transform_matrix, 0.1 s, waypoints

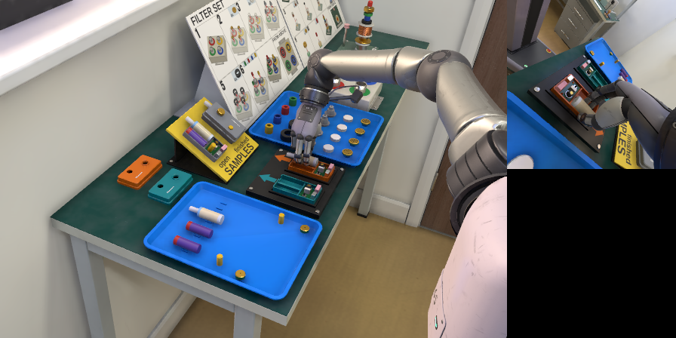R 354 -503 34, -3 0 -100, 18 98 0, 16, tips 13 25 104, 20 54 105, 6 54 105, -8 36 48. Base. Camera 259 443 697, 17 -78 -60, -96 -26 6
matrix: -0.984 0.176 -0.030 0.354 0.176 0.984 0.002 -0.503 0.030 -0.003 -1.000 0.034; gripper: 0.016; thumb: 0.013 0.025 0.104; index: 0.020 0.054 0.105; middle: 0.006 0.054 0.105; ring: -0.008 0.036 0.048
base: 0.000 0.000 0.000

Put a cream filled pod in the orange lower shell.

matrix: -0.984 0.176 -0.030 0.354 0.176 0.984 0.002 -0.504 0.030 -0.003 -1.000 0.034; gripper: 0.020; thumb: 0.013 0.023 0.104; index: 0.020 0.057 0.105; middle: 0.006 0.056 0.105; ring: -0.008 0.035 0.049
base: 0.000 0.001 0.000
